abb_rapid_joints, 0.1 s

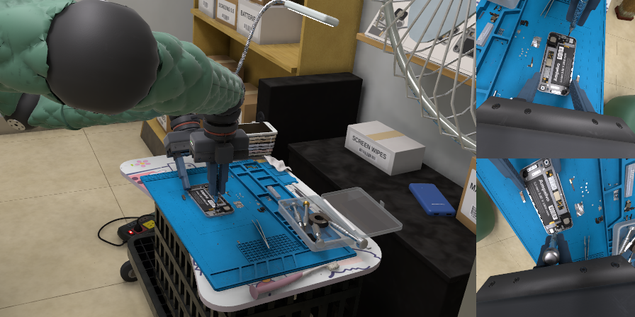R joints 88 25 -110 96 85 -69 -28, 756 -4 68, 0 1 -100, 98 19 0, 10. L joints 20 29 -28 107 61 -74 144, 729 104 24, 22 -64 -74, -94 -34 0, 57. Torso joints 436. Base. Camera 645 -1005 618, 14 89 -43, 99 -12 6
T_ROB_R: MoveAbsJ [87.8,24.9,-110.3,96.1,85.3,-68.7,-28.4], vmax, fine, tool0;
T_ROB_R: g_MoveTo 9.5;
T_ROB_L: MoveAbsJ [19.7,28.6,-27.6,106.5,60.6,-73.8,143.9], vmax, fine, tool0;
T_ROB_L: g_MoveTo 56.5;
Set_torso [436.0];
Set_base [0.0,0.0,0.0];

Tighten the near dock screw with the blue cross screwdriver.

T_ROB_R: MoveAbsJ [87.3,25.0,-109.8,96.0,84.6,-69.1,-9.0], vmax, fine, tool0;
T_ROB_R: g_MoveTo 0.3;
T_ROB_L: MoveAbsJ [19.7,28.6,-27.8,106.5,60.3,-73.8,143.9], vmax, fine, tool0;
T_ROB_L: g_MoveTo 56.7;
